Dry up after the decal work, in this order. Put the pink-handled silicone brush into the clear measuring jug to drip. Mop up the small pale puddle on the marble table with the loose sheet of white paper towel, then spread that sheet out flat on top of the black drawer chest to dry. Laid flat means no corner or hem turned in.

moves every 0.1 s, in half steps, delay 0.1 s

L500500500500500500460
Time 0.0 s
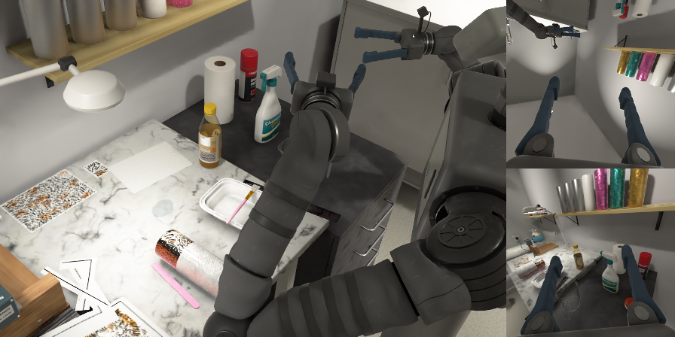C541 R585662576400507499499495600124e686693510 L542618464516507599401496516124e503675351

L497510501497500501460
L492524503494500504460
L481548506488500507500
L473572509482500514500
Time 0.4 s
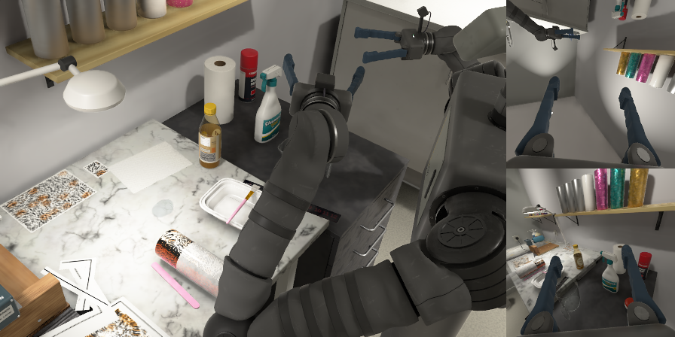C541 R585662576400507499499495600124e686693510 L540621465515510598401494516124e503676350

L465598512476502517500
L459616511471502519500
L455628511468502520500
L453632510467500522460
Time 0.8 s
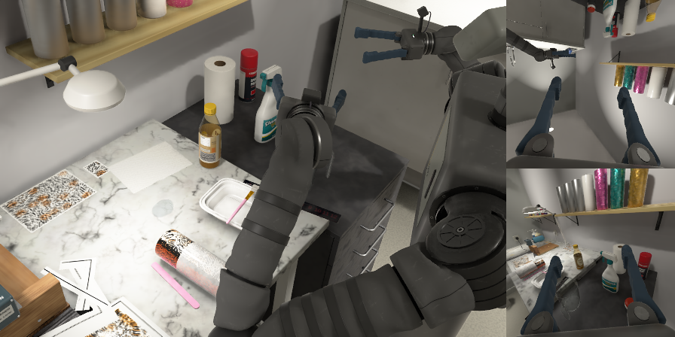C541 R585662576400507499499495600124e686693510 L534639467515525596403487518092e504675343

L453634510466500524460
L454634509466500524460
L454636507464502523460
L453636506464502523468
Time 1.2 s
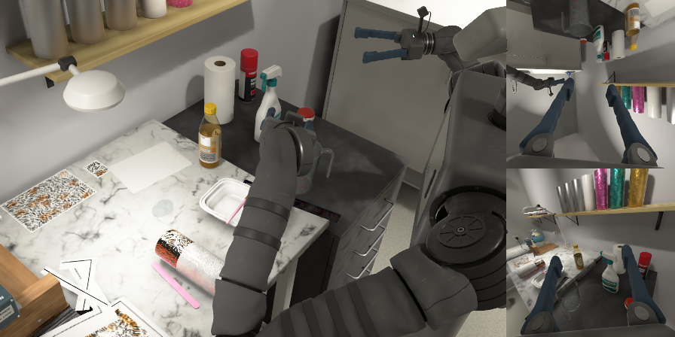C541 R585662576400507499499495600124e686693510 L528658468511542590405479521055e504674340

L454636504464500523500
L454634502466500524500
L455634501466500524500
L455634501467500522500
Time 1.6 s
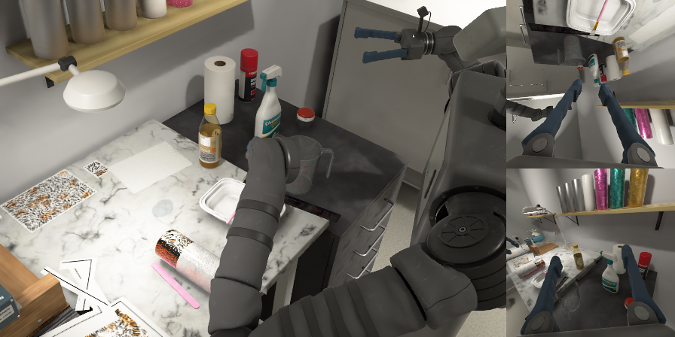C541 R585662576400507499499495600124e686693510 L520680469505559581408471527036e503672340

L454634502465500521500
L455634501465500521500
L456634503464502523500
L459634507466502524500
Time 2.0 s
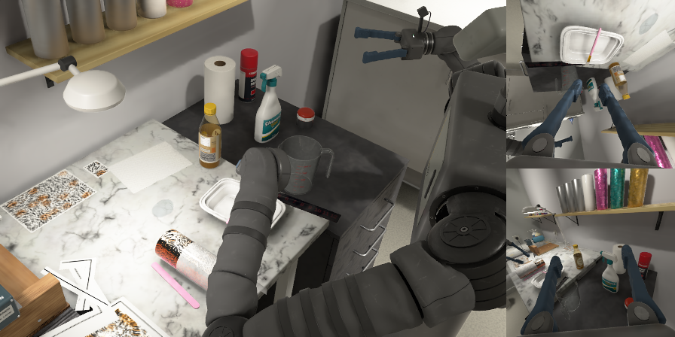C541 R585662576400507499499495600124e686693510 L512705470496575566412466534036e502672345

L462626515466502524500
L466616524470500521500
L473594527475500519500
L483572525480500515500
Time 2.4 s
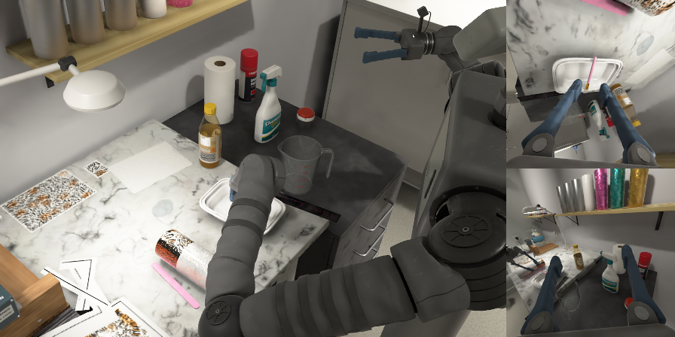C541 R585662576400507499499495600124e686693510 L506723472488584554417462541036e501672353

L489544517
L495522511493500505500
hold
hold
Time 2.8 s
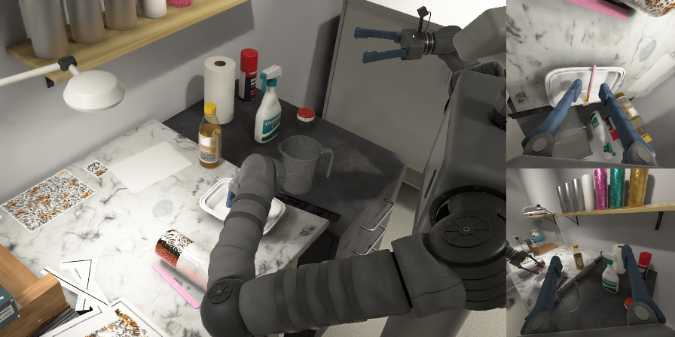C541 R585662576400507499499495600124e686693510 L505730475484587548419461544036e501673361

L500500500
hold
L500502500
L500506504
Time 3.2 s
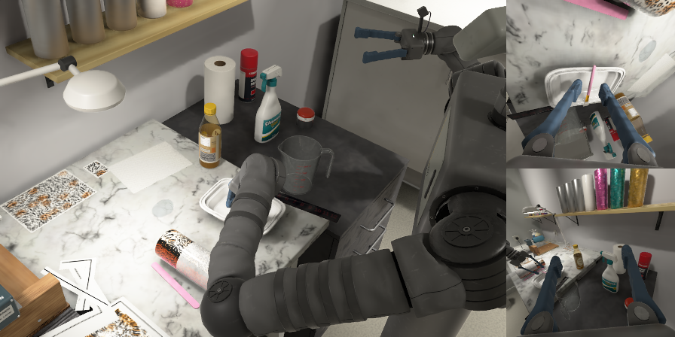C541 R585662576400507499499495600124e686693510 L505730475484587547419461544036e501673362

L497514510
L497524516
L494532522
L493536523
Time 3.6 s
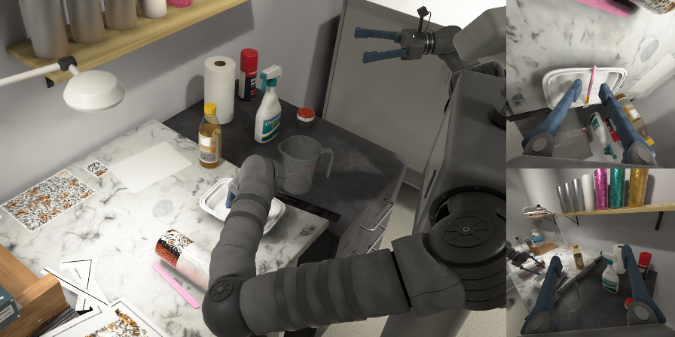C541 R585662576400507499499495600124e686693510 L504734477484587547419461544036e502675364

L495536524
L497530521
L497524516
hold
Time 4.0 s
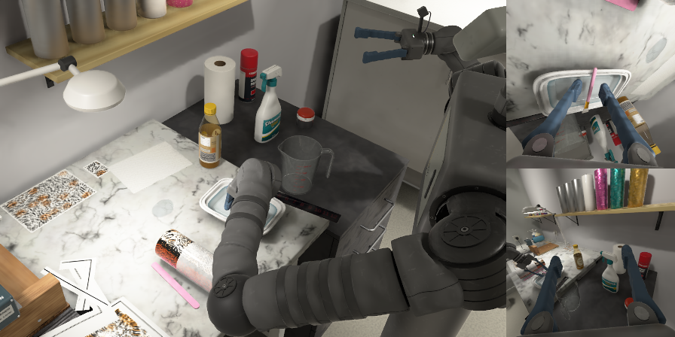C541 R585662576400507499499495600124e686693510 L503738481484587547419461544036e504677367

hold
hold
L500502500500500500464
hold
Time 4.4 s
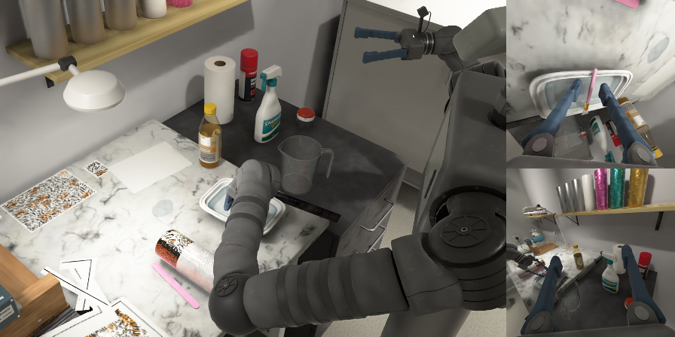C541 R585662576400507499499495600124e686693510 L503740481484587547419461544036e504678368

hold
L500500500
hold
hold
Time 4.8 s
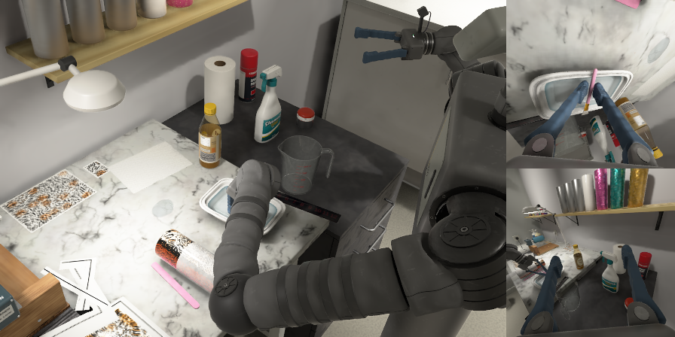C541 R585662576400507499499495600124e686693510 L503740482484587547419461544007e504678368

hold
hold
L500496500
L500484500
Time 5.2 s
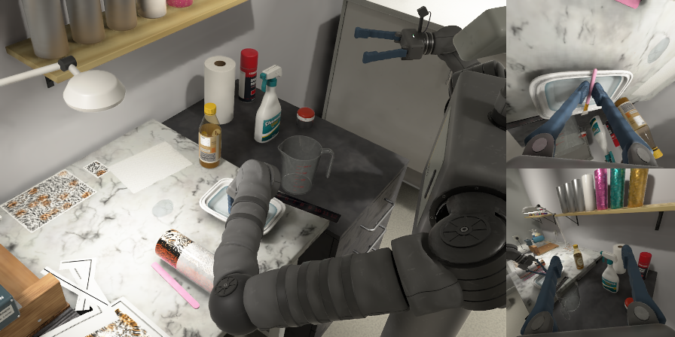C541 R585662576400507499499495600124e686693510 L503740481484587547419461544006e504678368

L499468502
L502454505499508506500
L506446510498518513500
L513440515497528521500
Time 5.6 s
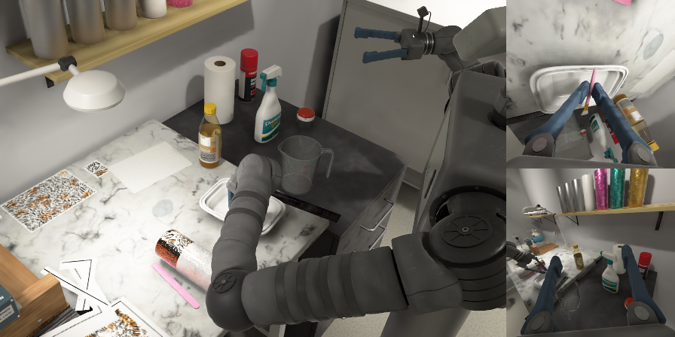C541 R585662576400507499499495600124e686693510 L504734482483586548422459547006e502674368

L514438518497534525500e482456518
L515436520497536525500
L515436520496538527500
L515436523496538527500
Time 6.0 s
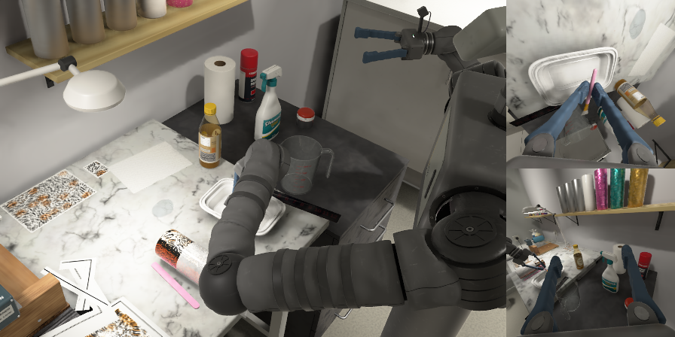C541 R585662576400507499499495600124e686693510 L505725485481585549436451559006e500668371

L515436523496538527500
L517438524494538526500
L515440523494538526500
L519444525496538527500
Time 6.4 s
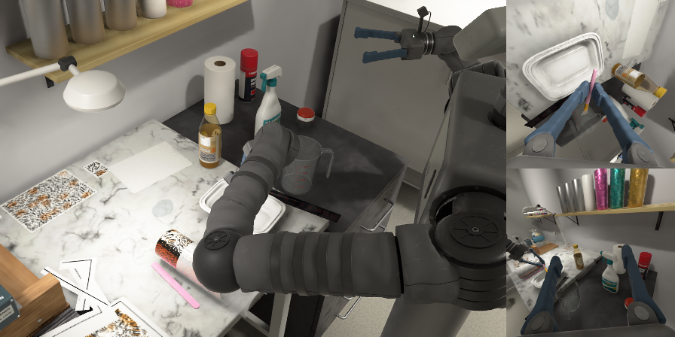C541 R585662576400507499499495600124e686693510 L508713489478583552462444574006e497656376

L520446528496538527500
L523452531496538527500
L524456534496538527500
L527460535496538527500
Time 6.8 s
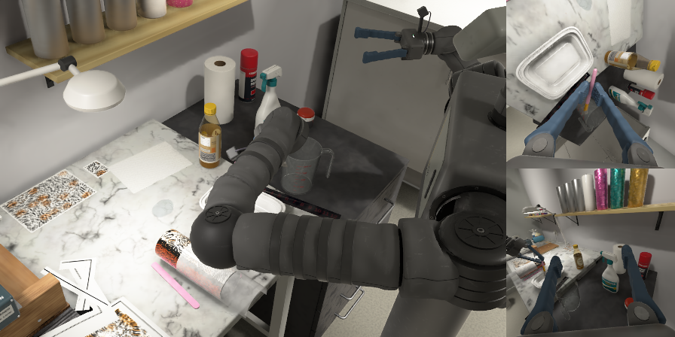C541 R585662576400507499499495600124e686693510 L511706493477581554484442580006e496650379

L526464537496538527500
L529468541496540527500
L530472543497540525500
L534476545497538525500
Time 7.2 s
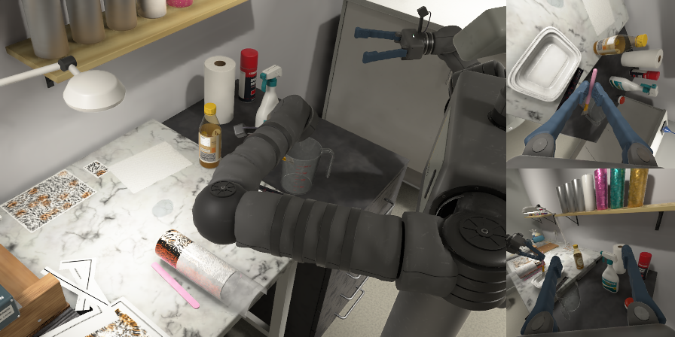C541 R585662576400507499499495600124e686693510 L516700499477579557511444582006e497642385

L535482546496538527500
L538486550498538528500
L539490552498538528500
L541494553496538527500e522484551
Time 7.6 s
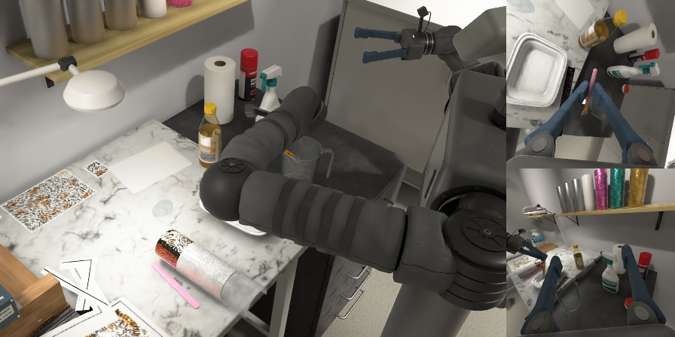C541 R585662576400507499499495600124e686693510 L523697508478576561540450577006e500636394

L542494556496538527500
L542496556496538527500
L542496556498538528500
L543498554498538528500
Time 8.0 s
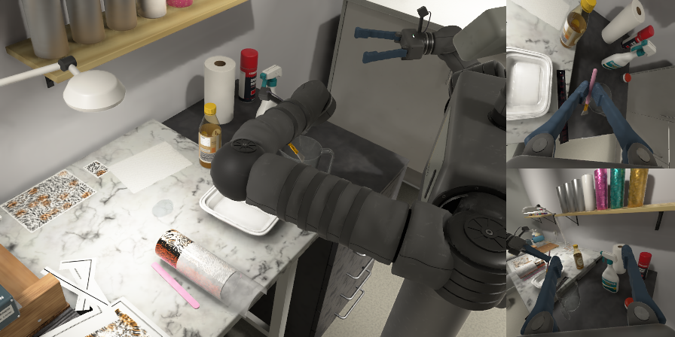C541 R585662576400507499499495600124e686693510 L529696517480575564563460567006e504633403

L543496554498538528500
L542496556496538527500
L542496556496538527500
L542494556496538527500
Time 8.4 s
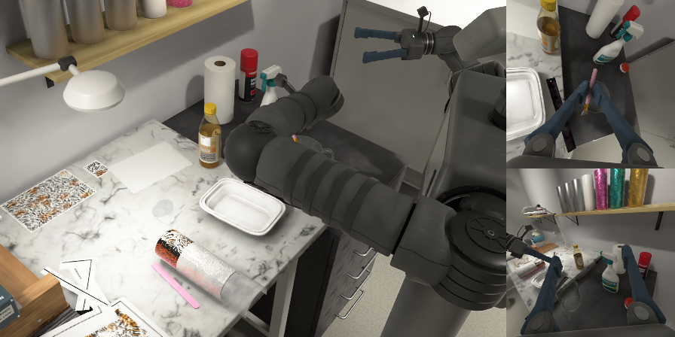C541 R585662576400507499499495600124e686693510 L536696525482573566579471554006e508630409

L543496554496538527500
L543496554496538527500
L543496554496538527500
L539496552497536525500
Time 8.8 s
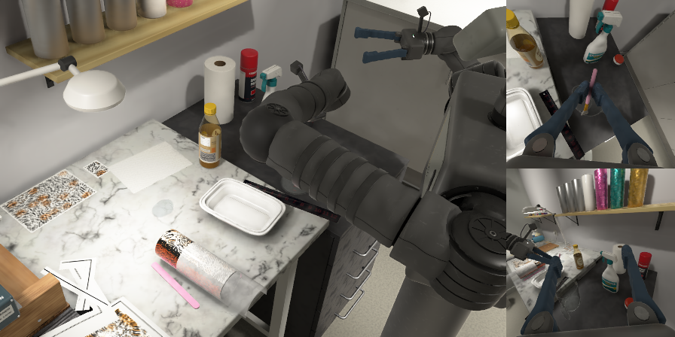C541 R585662576400507499499495600124e686693510 L543695535486572568593487533006e516626420

L535498546498532521500
L526498537498526517500
L521498526498518513500
L513498515
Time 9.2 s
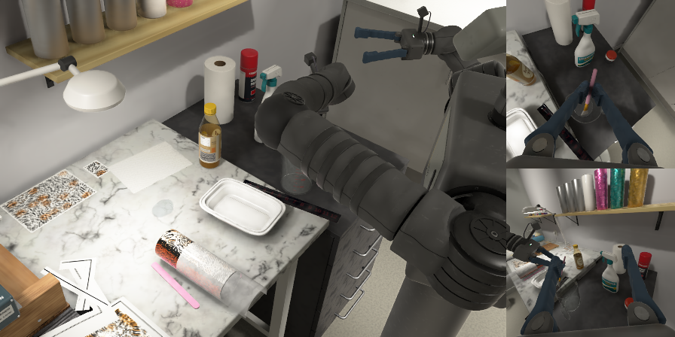C541 R585662576400507499499495600124e686693510 L548695542489572569598497519006e520625424

hold
hold
hold
L500512500
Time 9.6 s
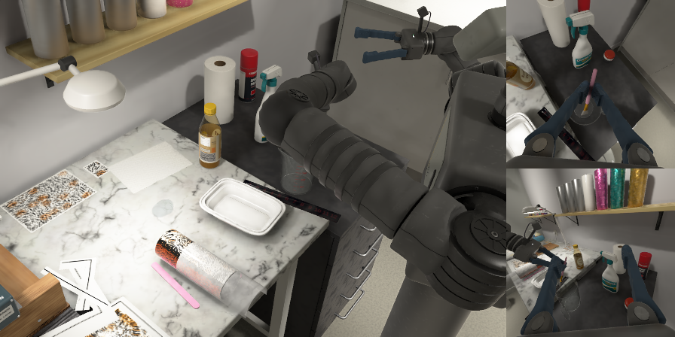C541 R585662576400507499499495600124e686693510 L549694543489572569599500516006e522624426

L500524500e499522502
L500546500e498536504
L500564500e500546504
L500580500e504556506
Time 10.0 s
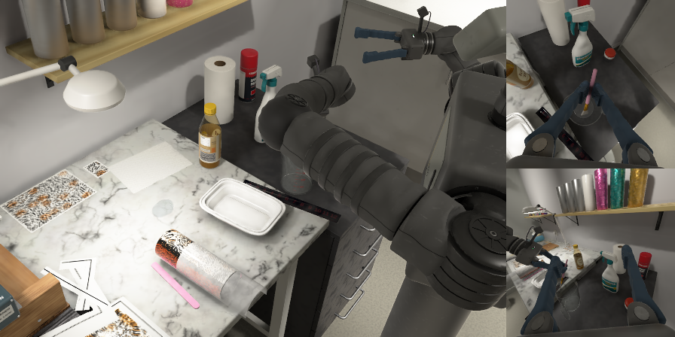C541 R585662576400507499499495600124e686693510 L549700543489572568599500516006e522629426

L500590500
L501598498
L500600500
L501598498
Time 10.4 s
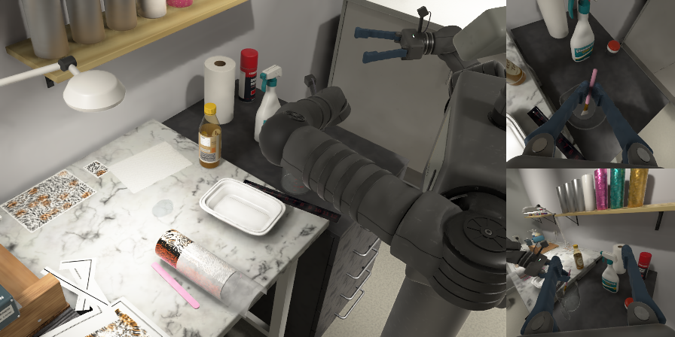C541 R585662576400507499499495600124e686693510 L549714543489572568599500516006e523637427

L501590498e513572500
L501572498e511564496
L501556498e509554495
L500540500e508540497
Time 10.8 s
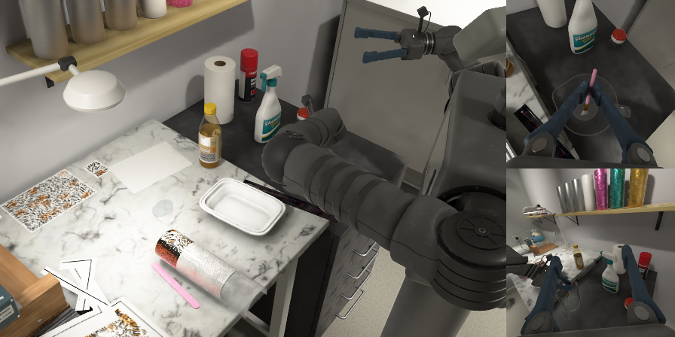C541 R585662576400507499499495600124e686693510 L549728543489572569599499516006e525648427

L500532500e506532496
L500524500
L500516500
L500510500
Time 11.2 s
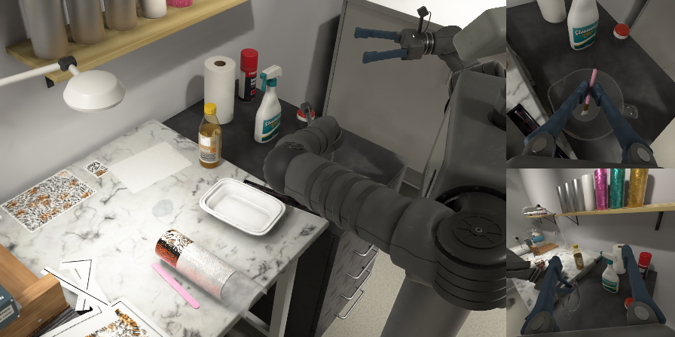C541 R585662576400507499499495600124e686693510 L549733543489572569599500516006e526654427

hold
hold
hold
L500500500500502500516
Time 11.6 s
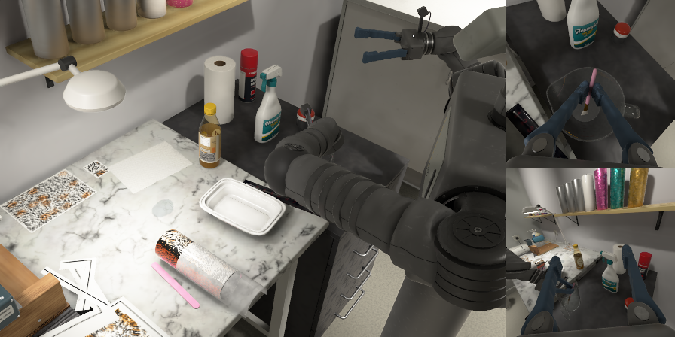C541 R585662576400507499499495600124e686693510 L549734543489572569599500516006e526655427

hold
Re489512499
Re476522499
R500500500500500500460e464530500
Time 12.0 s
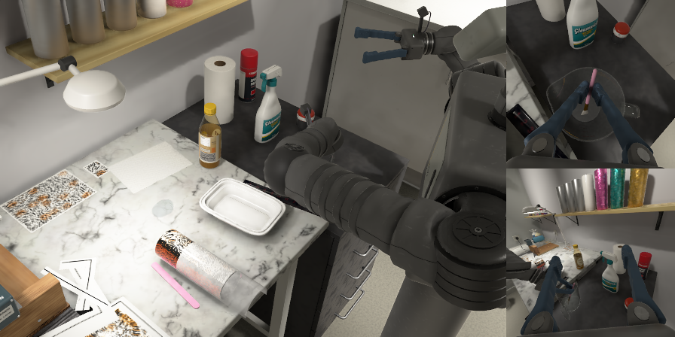C541 R585662576400507499499495600124e684695510 L549734543490572569599500515022e526655427

R490500497501500498460e468526502 L501494498
R477502493500502496460e478516505 L501488494
R452504484498504490500e485506508 L501476489
R428504474497504488460 L502466483
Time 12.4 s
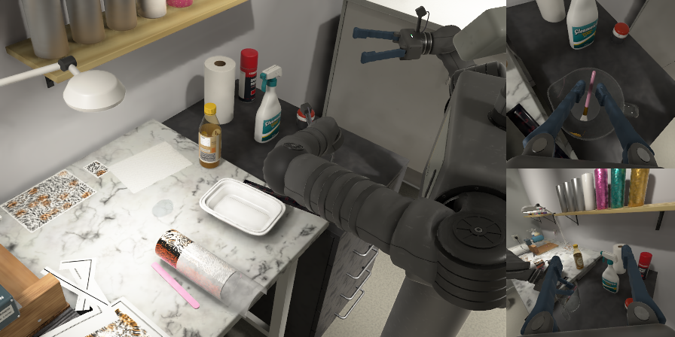C541 R582662575400509500499495600103e680698510 L549732542490572569599500515022e525654426

R404506464497506483460 L504454478
R386506460498506481477 L504446473
R377506456497508479500 L506430465500496500500
R371506455497508479500 L506408456497494501500
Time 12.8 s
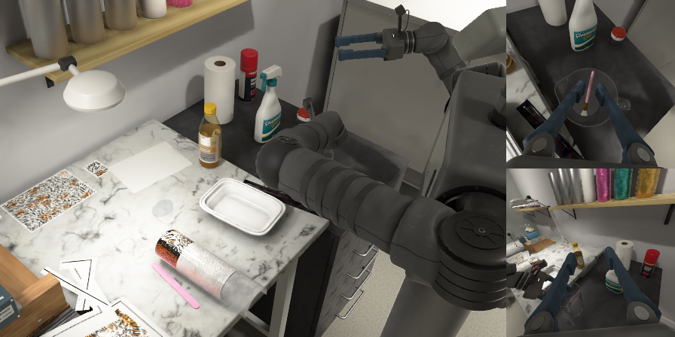C541 R568663570402518502502497600060e678697514 L550725539489572569599500516022e522649425

R370506452497508479500 L500396440497490501500e459418469
R370508452497508479500 L488396423496490500500
R370508452495508478500 L469418407496488498500
R370508452496508476500e425432608 L449442395496488498500
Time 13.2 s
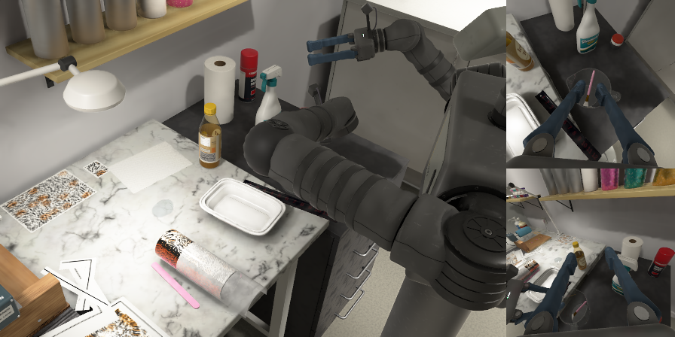C541 R544664561405531506506499600060e671689531 L549707527485573567598500521022e514633418

R369508454496508476500 L435466386496488498500
R369506454498508477500 L427480385496488498500
R381508458497508479500 L429486390496490498500
R397510461498508481500 L436490402496492498500
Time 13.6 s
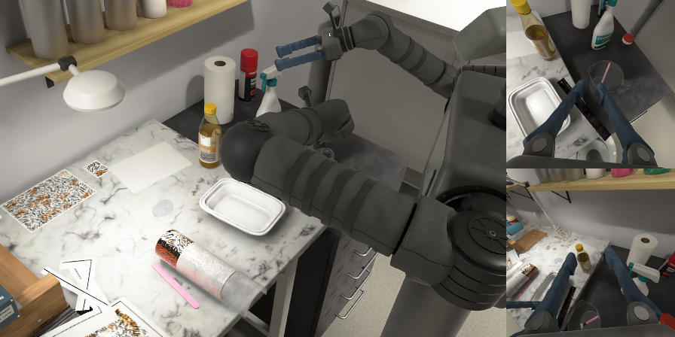C541 R524665554410542508509500600060e659679545 L539703511482574565596500527022e506628406

R411514468497506483500 L444492415496492498500
R417518469497506483500 L448492419496492498500e468488420
R414522467497506483500 L445490416496492498500
R407526459498508481500 L442490409496492498500
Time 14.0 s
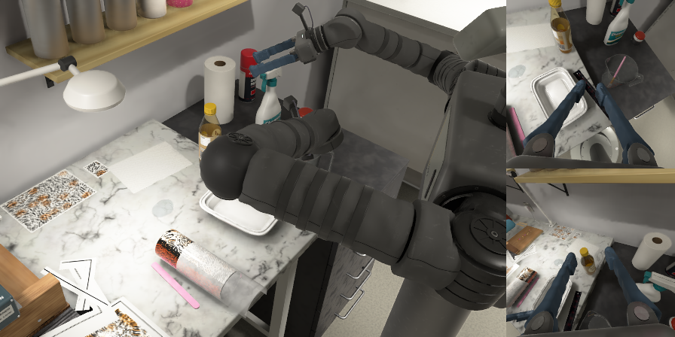C541 R508668548415552511514500599060e638667557 L529701495479575563595499532022e498624388

R398532448497512483500 L435488400498490499500
R394538439495516482500 L432488393497490501500
R396544434494518484500e353490486 L430488393496490500500
R404548433494518486500e374440499 L433488396496490498500
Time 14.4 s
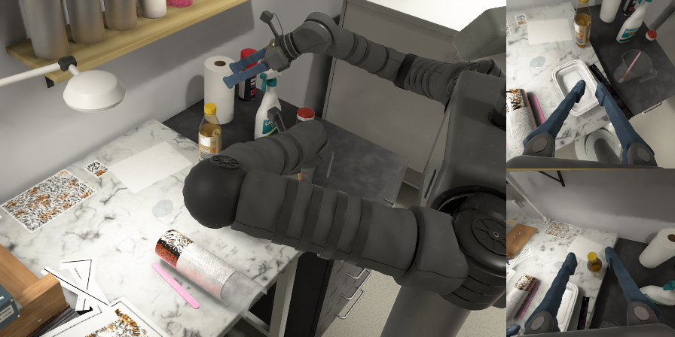C541 R491674539422561516521502598060e612670554 L518699478476576561593500537022e494621370

R411554437495520487500e387400508 L433488396496490498500
R413562436494522486500e384390497 L431488391496490498500
R413570436494522486500e375404479 L428488387496490498500
R412576435494524484500e369428459 L426486386496488498500
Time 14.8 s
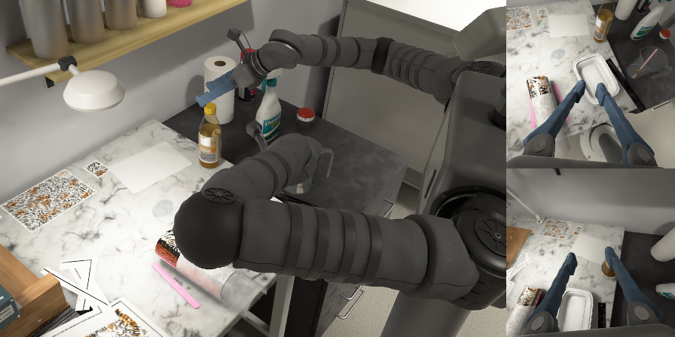C541 R475684528430567523533503594060e593655554 L506697460474577558591499542022e494618349

R413584442494524484500e371460440 L425486384496488498500
R415592450493524483500e377476429 L425486384496488498500
R422604469493524483500e390482424 L428488387496490498500
R428612487493524483500e401482425 L434488397498490499500
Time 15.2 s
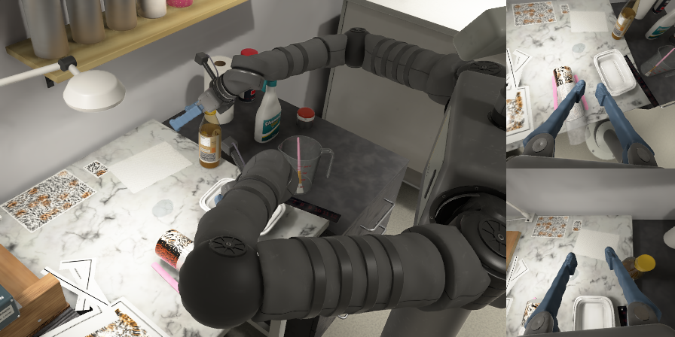C541 R461699519440575529546503589060e572649543 L494695441471578555588499548022e500616328

R436620509493524483500e414486425 L444490415497492501500
R443622526492524485500e423492425 L456492434497494501500
R451624536494522486500e433512423 L472494457
R458624540494522486500
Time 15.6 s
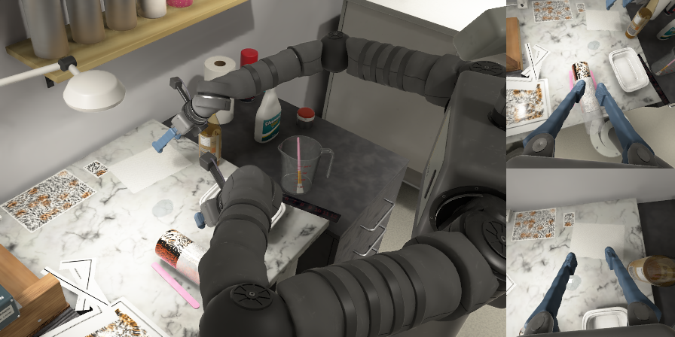C541 R452716521450580533556501583060e561647534 L487693430469579553586500551022e505615317

R466618533495516488500 L495498491500498500500
R474606525496510494500
R482590518
R489578513 L500500500
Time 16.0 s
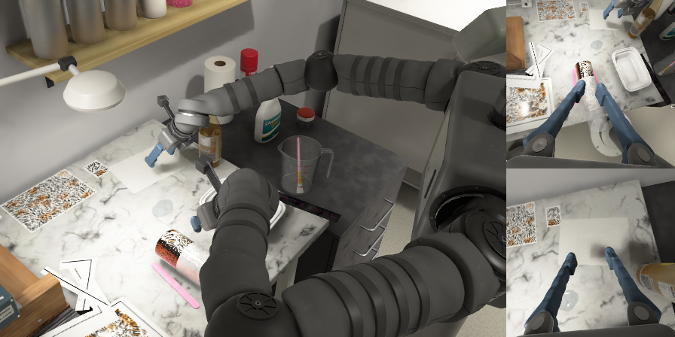C541 R446735527458584535564500577060e552656519 L486693428468579553586500552022e506615314

R494564508
R496550505
R496532503
hold
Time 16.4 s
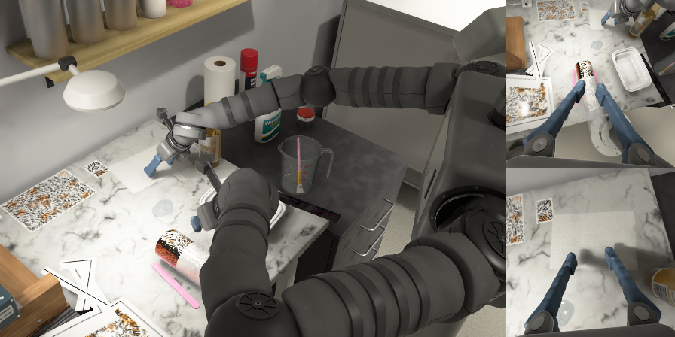C541 R445744528458584535564500577060e551661514 L485693428468579553586500552022e506615314

hold
hold
hold
R500502500
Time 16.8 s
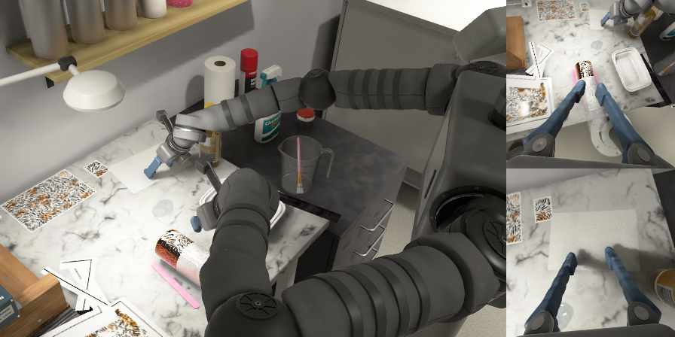C541 R445745528458584535564500577060e551662513 L486693428468579553586500552022e506615314

R500506500
R500510500
R500514500
R500516500
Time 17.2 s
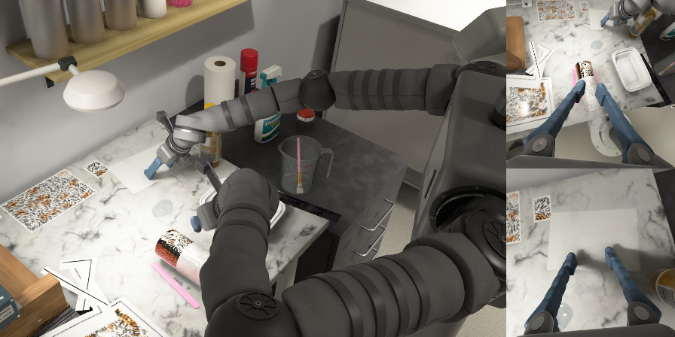C541 R445746528458584535564500577060e550663513 L486693428468579553586500552022e506615314

R500516500
R500514500
R500500500
hold
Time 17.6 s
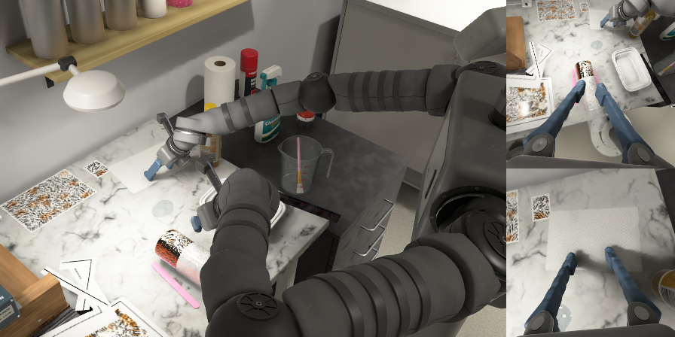C541 R445747528458584535564500577060e550664512 L486693428468579553586500552022e506615314

hold
hold
hold
hold
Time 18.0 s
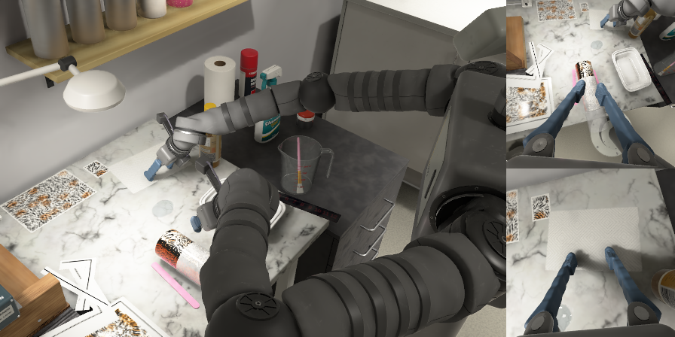C541 R445747528458584535564500577060e550664512 L486693428468579553586500552022e506615314

R500502500
R500504500
R504504495
R507504490
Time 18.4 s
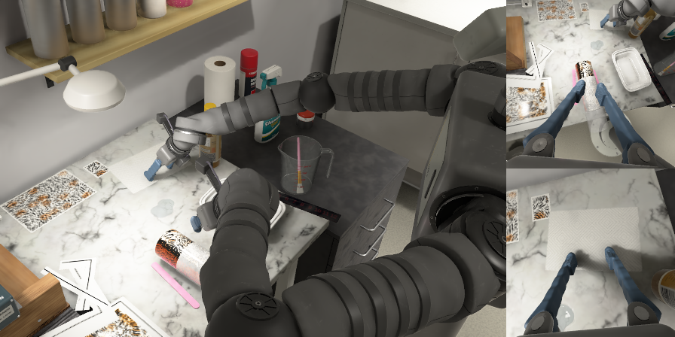C541 R445747528458584535564500577060e550664511 L486693428468579553586500552022e506615314

R511504481500498500500
R513504473500496500500
R513504469498492499500
R511504463498490499500
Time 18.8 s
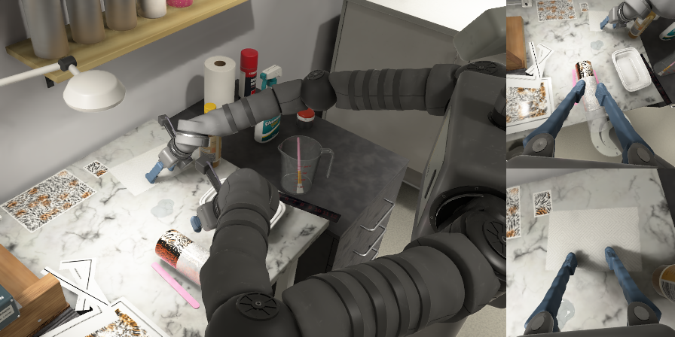C541 R446747524457583534562500578060e552663514 L486693428468579553586500552022e506615314

R508504461499488497500
R503504462501486498500
R500504462500486500500
R498504463500486500500
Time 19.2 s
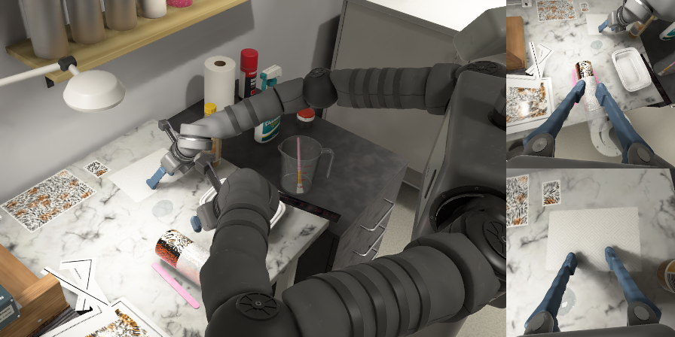C541 R447747518455584531556500583060e552663516 L486693428468579553586500552022e506615314

R498504468500488500500
R497502474500490500500
R497496483500492500500
R499486493500496500490
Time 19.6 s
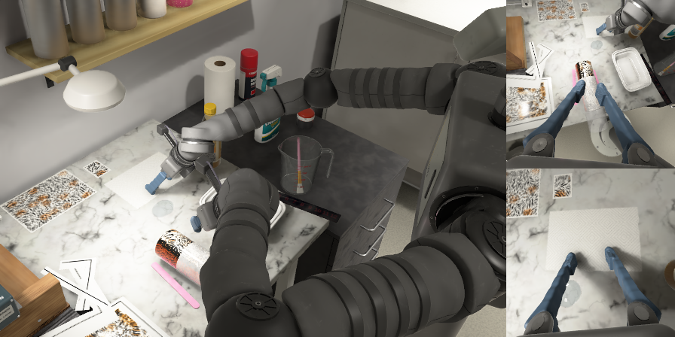C541 R447747514453584529552500585060e553663516 L486693428468579553586500552022e506615314

R499470502498498499490
R500456513498502499463
R500460540497508496500
R502472570498512495500
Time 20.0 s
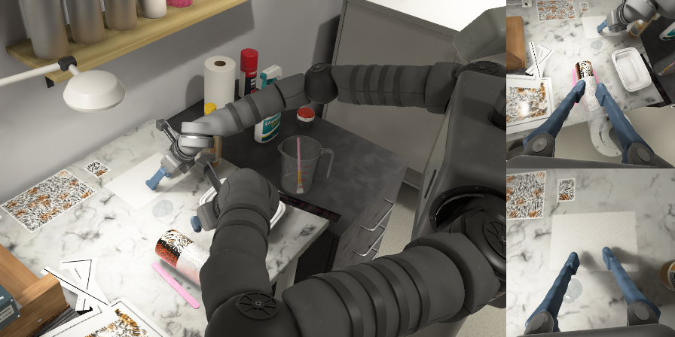C541 R447742516454584528552500585050e553660519 L486693428468579553586500552022e506615314

R502484588496516494500
R503492595496518494500
R501506585497516496500
R501522567497512496500
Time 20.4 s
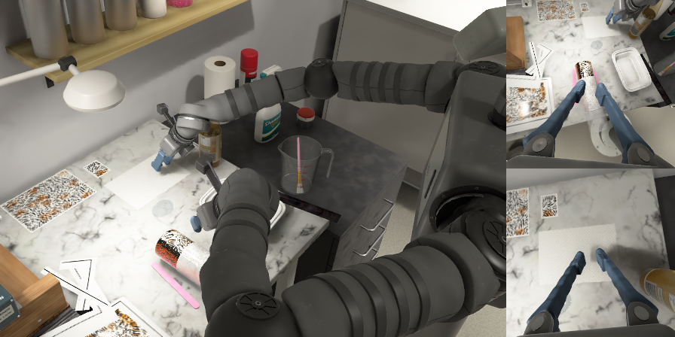C541 R447740529459586530559500581023e553658519 L486693428468579553586500552022e506615314

R502534541
R501532521
hold
R499510502
